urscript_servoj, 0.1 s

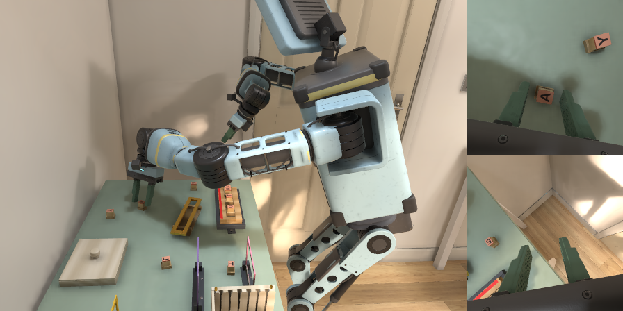R joints 119 27 -97 134 -116 100 121, 411 -105 168, 51 -13 -85, -26 -97 0, 38. L joints 94 14 -75 56 -128 96 116, 638 195 34, 8 32 -94, 97 -24 0, 42. Torso joints 438. Base. Camera 199 1078 651, 14 -90 -42, -98 -17 4
servoj([2.0828, 0.4754, -1.6985, 2.3389, -2.0294, 1.7379, 2.1037]) # right
rq_move(167) # right
servoj([1.6459, 0.2458, -1.3167, 0.9801, -2.2297, 1.6762, 2.0161]) # left
rq_move(158) # left
set_torso([0.438])
set_base([0.000, 0.000, 0.0000])

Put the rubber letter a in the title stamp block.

servoj([1.6380, 0.2430, -1.3202, 0.9708, -2.2333, 1.6628, 2.0137]) # left
